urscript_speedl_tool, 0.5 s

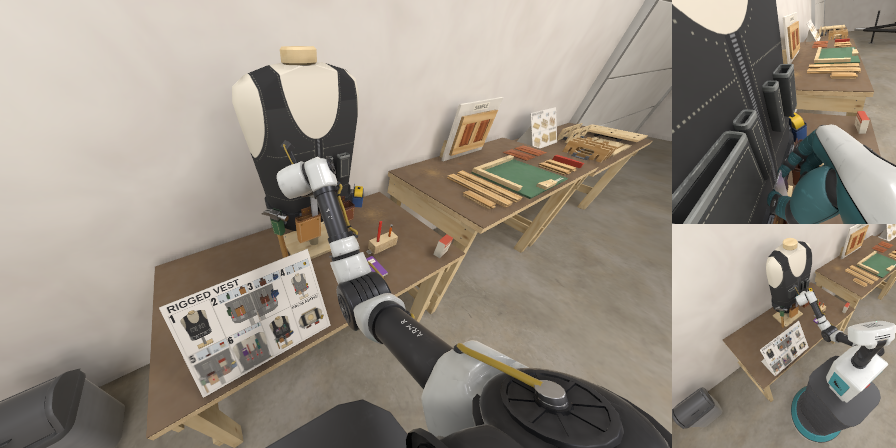R -75 397 659, -33 73 60, 88 0 48, 10, tips 15 29 124, 15 64 126, 7 45 63, -10 43 56, -22 42 51. Base. Head -25 39. Camera 802, 0 64 77, 100 0 0

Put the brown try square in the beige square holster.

speedl(in_tool([-0.050, 0.001, 0.057, 0.00, 0.00, 0.00]), a=5)
rq_move(255)
set_thumb([0.000, 0.000, 0.000])
set_index([0.000, 0.000, 0.000])
set_middle([0.000, 0.000, 0.000])
set_ring([0.000, 0.000, 0.000])
set_little([0.000, 0.000, 0.000])
set_base([0.000, 0.000, 0.000])
set_head([0.00, 0.00])
